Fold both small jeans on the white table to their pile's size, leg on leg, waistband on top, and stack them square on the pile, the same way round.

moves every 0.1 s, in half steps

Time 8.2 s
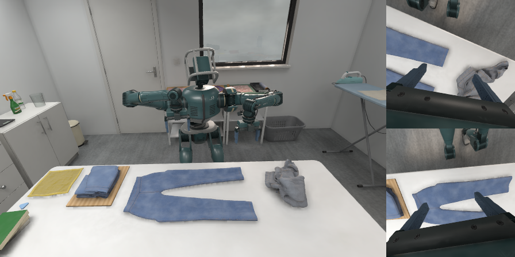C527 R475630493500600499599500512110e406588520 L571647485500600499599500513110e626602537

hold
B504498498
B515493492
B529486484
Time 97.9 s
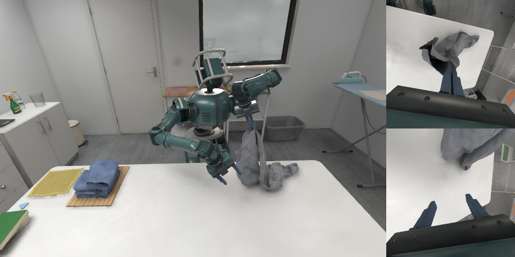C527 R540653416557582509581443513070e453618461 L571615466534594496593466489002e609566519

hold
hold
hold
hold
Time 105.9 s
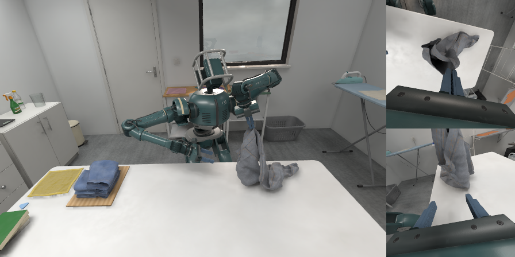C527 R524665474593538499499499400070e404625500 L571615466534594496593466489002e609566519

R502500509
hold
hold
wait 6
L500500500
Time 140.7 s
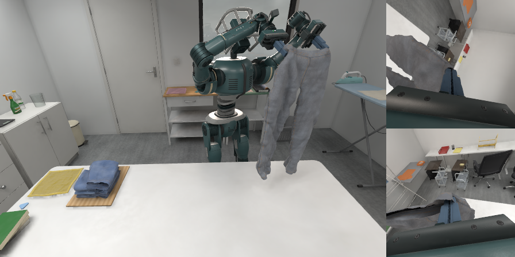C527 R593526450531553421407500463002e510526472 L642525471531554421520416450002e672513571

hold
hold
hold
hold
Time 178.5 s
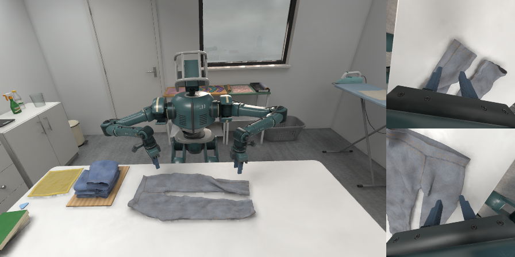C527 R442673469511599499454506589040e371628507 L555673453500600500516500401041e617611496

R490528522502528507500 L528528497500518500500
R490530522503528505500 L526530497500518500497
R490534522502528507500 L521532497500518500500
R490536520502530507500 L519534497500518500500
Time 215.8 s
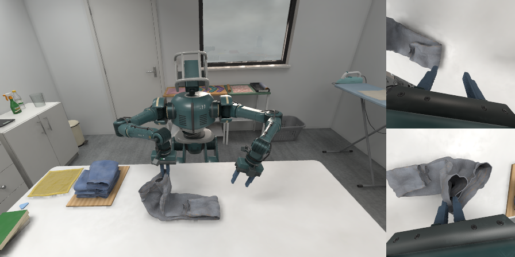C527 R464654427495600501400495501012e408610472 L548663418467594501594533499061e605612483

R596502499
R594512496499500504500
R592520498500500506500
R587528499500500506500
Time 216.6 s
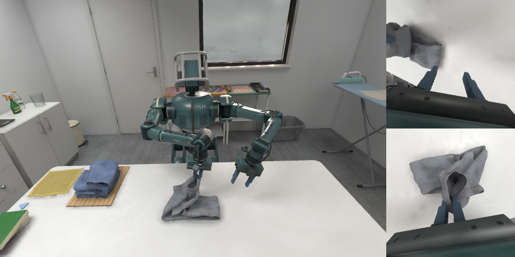C527 R501665427485599501401485502012e444613465 L548663418467594501594533499061e605612483

R556556499e571524505
R546556500499500504500
R535552499499500504500
R525548499499500504500
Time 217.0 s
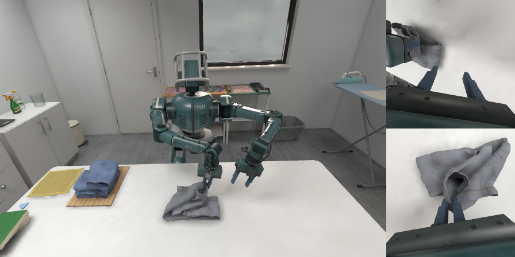C527 R511676427482598501402482502012e457619467 L548663418467594501594533499061e605612483

R519544499499500504500
R515536500
R510528501499500502500
R504516501
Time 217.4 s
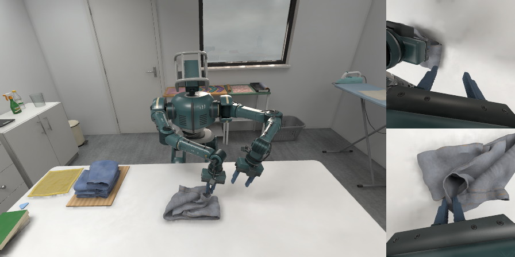C527 R514684426480598500402480502012e463623469 L548663418467594501594533499061e605612483

hold
hold
hold
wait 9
R506508500 L513496499
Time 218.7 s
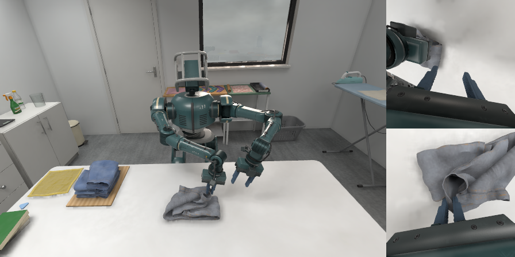C527 R514685427480598500402480502012e463623469 L548663418467594501594533499061e605612483

R511514499501500496510 L527494499
R515512500502500494500 L535492499499500502500
R515504498500500492506 L534494499
R516500500499500489500 L531494500501500502500
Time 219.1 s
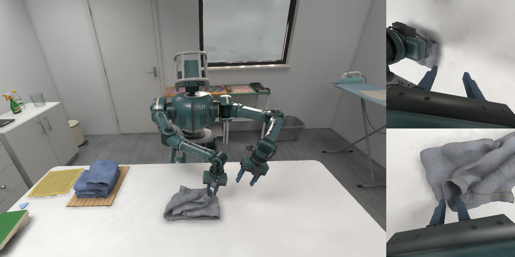C527 R516686426483599501401483502025e465625470 L554662418466594501594534499061e607612485

R516500500499500489513 L529496500
R516502500501500490500 L529496500499500502500
R518502501500500492516 L525496500e508492508
R519500499500500492500 L521496499499500502500
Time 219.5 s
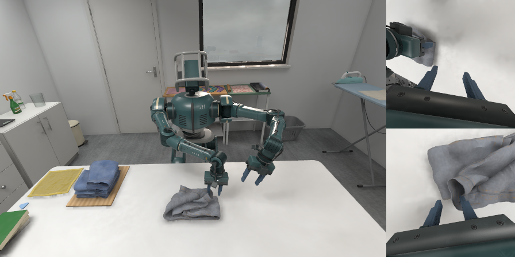C527 R520687426490600501401490502047e464626470 L560661418465594501594535499061e609612487

R521498499499500489506 L517496498
R523498500499500487500 L513500499
R525496499499500487500 L508500500499500502500
R523494498501500488500
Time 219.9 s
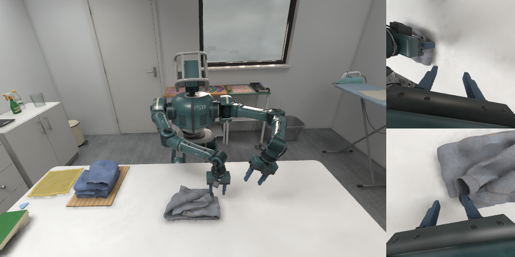C527 R525686426498600500400498502053e464626470 L563661418464593501593536499061e610612488

R521488499501500490500e502490501 L500500500501500502500
R510476501500500492500 L498500499501500502500
R498458499499500496503 L498502501
R485442500499500496500 L499502502499500502500
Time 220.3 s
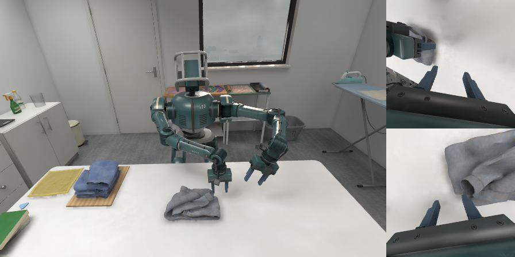C527 R527681426504600500400504501055e463623469 L563661418462593501593538500061e610612488

R480430499 L499502502
R475434500501500496500 L498502499499500504500
R475446501 L498504499
R471466500501504498500 L500504500501500502500
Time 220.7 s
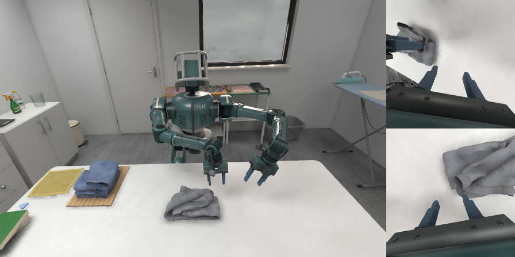C527 R522668426507600500400507501056e455618467 L562661418460592501592540499061e611612489

R468478502501510498500 L498504501501500502500
R462486504501512498500e455490492 L498504501
R459488506501512498500e445490496 L498506501499500502500
R452490508502512499500 L498506501499500502500
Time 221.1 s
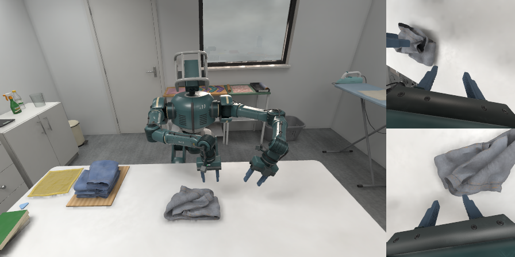C527 R515665427508600500401508509056e446616465 L562662418459591501591541500061e611613489

R448490509503512497500 L498506501499500502500
R441492511503512497500 L496508501499500502500
R439490512501512498500 L496506501499500504500
R434492515502512499500 L496508501
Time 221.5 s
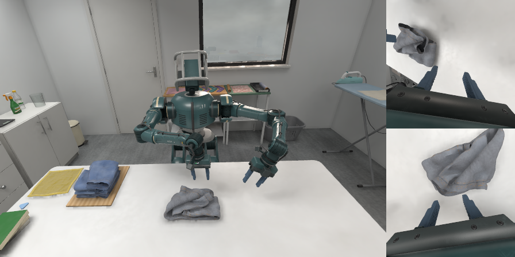C527 R503663429510599500402510518056e432616466 L561664419457590501590543499061e611613489

R429492516502512499500e424496513 L495508503501500502500e500506500
R423496516502512499500e421496518 L493508502501500502500e500510500
R419496517501512498500 L491508502
R414496518501512498500 L493510502499500502500
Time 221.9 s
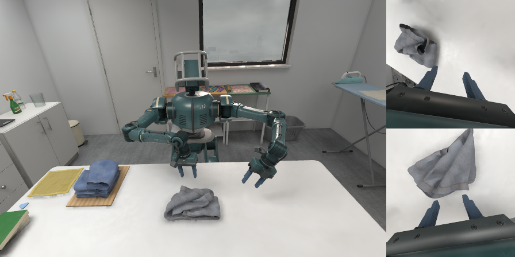C527 R487662433512599500404511526056e415616469 L560666419456590502590544500061e611615489

R412494520502512499500 L491510502499500502500
R407498521502512499500 L491512502499500502500
R409498521502510499500 L491512502501500502500
R440500515 L494508500
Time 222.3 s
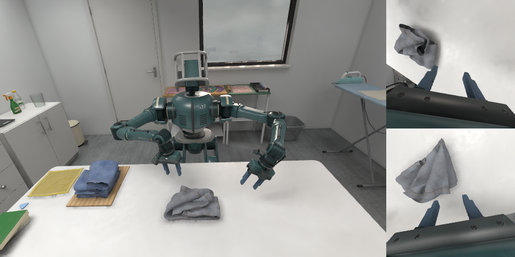C527 R468661437514599500407513534056e398617477 L558668420454589502589546500061e611616489

R478500506502502501500 L498502499499500502500
hold
R502500499
hold
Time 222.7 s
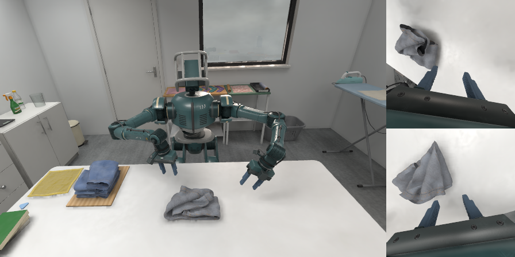C527 R466661438514599501407513535056e396618479 L558668419454589501589546499061e611617489

hold
R511504511492514498500e493496504
R521506522486526496500e487496509
R526508526482532497500e490496508
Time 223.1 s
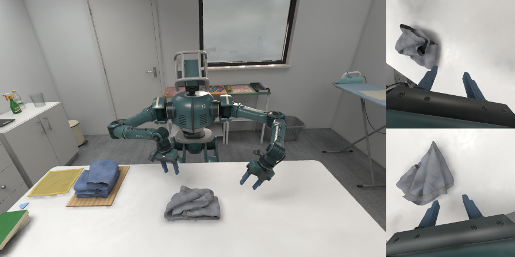C527 R468662440515599492412516545056e394617479 L558668420454589501589546499061e611616489

R525510523482534497500
R523512521482534497500 L500500500
R522512518483534495500
R522514518485532496500
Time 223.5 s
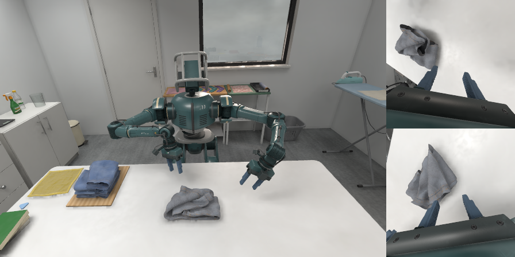C527 R473664445513596476426526562056e394618480 L558668420454589501589546499061e611617489

R519516515484532498503
R517516513484534498500
R516516510485534496500
R514516510483534495500
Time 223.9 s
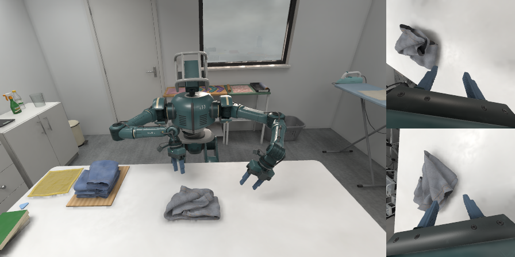C527 R477667447508592462443535574059e397619478 L558668420454589501589546499061e611617489

R512516508482532497500
R511518505484532498500
R510518503484534498500
R508518502483534495500
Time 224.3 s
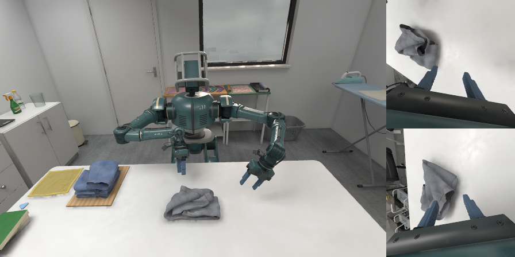C527 R479671448499586450463547580059e403622474 L558668419454589501589546499061e611617489

R506518500483532495500
R505520497485528494500
R505520495484524491500
R506522493484520490500
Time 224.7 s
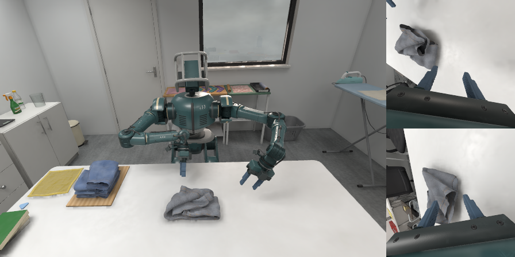C527 R480675448494580440481558579059e409627472 L558668419454589501589546499061e611617489

R505524491482518489500
R503526488482520489500
R503526488484520490500
R503528488484520490500
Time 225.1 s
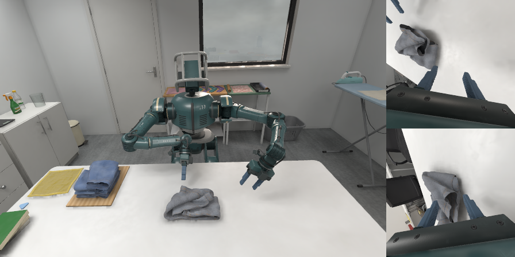C527 R481680445491573432497568573059e412632472 L558668420454589501589546499061e611617489

R502530486484520491500e519524499
R501530482482520491500
R501528482484518490500
R501518490489512493500
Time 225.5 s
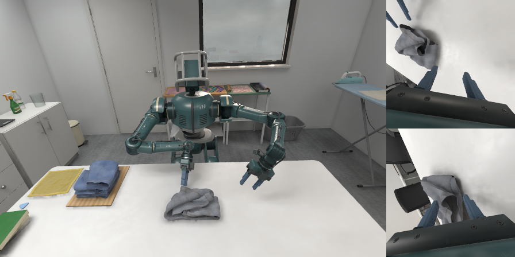C527 R481686442486565425511576564059e415638472 L558668420454589501589546499061e611617489

R499506496
hold
hold
R498504491500500500496
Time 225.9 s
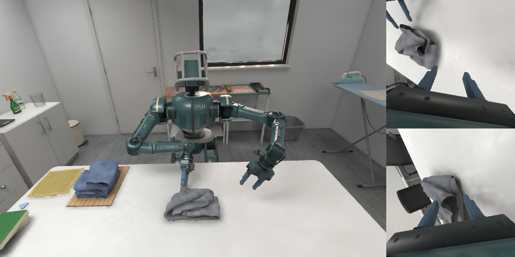C527 R481687442485564425512577563059e416639472 L558668420454589501589546499061e611617489

R499510481
R498514477500500500495
R499512479
R498510483502500501495
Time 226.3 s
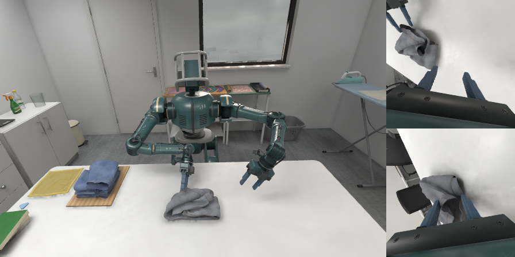C527 R481689437485564425512577563046e415639472 L558668420454589501589546499061e611617489

R500508485
R499506489500500500495
R500504492
hold
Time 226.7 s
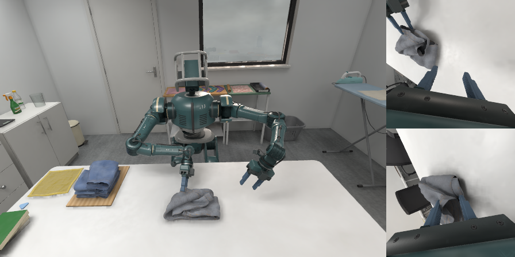C527 R481690435485564425512576563040e415640472 L558668420454589501589546499061e611617489

hold
R500500500500500500495
hold
R500500500500500500495
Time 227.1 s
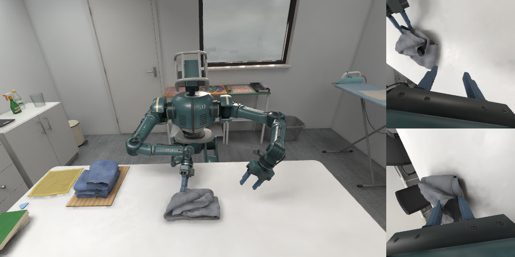C527 R481690435485564425512576563031e415640472 L558668420454589501589546499061e611617489

hold
R500500500500500500497
hold
R500500500500500500495
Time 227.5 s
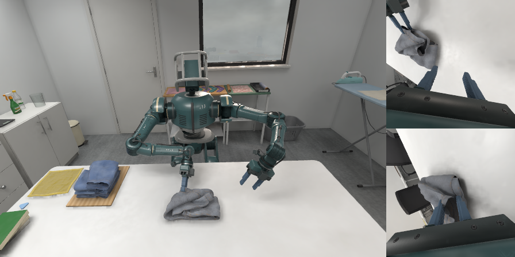C527 R481690435485565425512576563023e415640472 L558668420454589501589546499061e611617489

hold
R500500500500500500497
hold
R500500500500500500495
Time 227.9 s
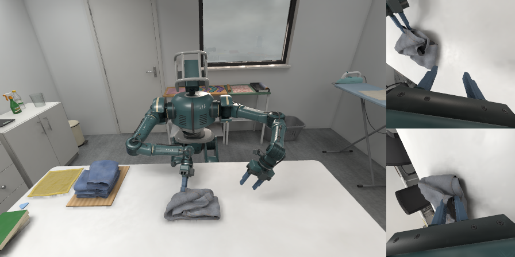C527 R481690435485565425512576563016e415640472 L558668420454589501589546499061e611617489

hold
R500500500500500500497
hold
hold
hold
